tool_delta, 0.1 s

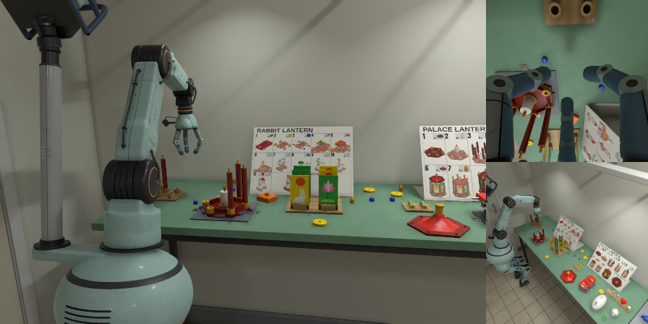R -235 273 1494, 0 100 -1, 70 1 72, 45, tips 0 -30 146, 27 15 146, -26 15 146. Base. Camera 1274, -1 21 98, 100 4 0

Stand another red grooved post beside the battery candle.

R538491502500500519501t500500500i500500500m500500500
